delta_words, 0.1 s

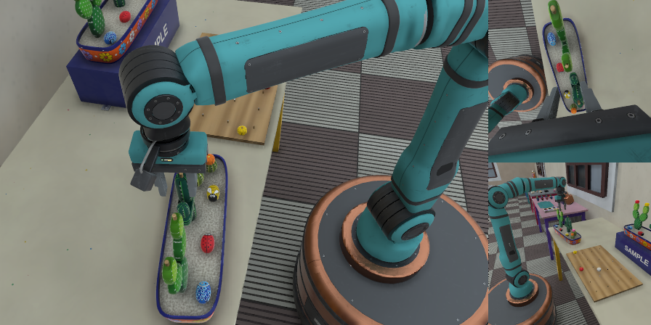R -115 568 399, -1 100 -1, -100 -1 3, 40. Camera 1583, 0 78 62, 100 0 0

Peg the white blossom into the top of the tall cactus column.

R right 9 down 11 away 61 tipaway 0
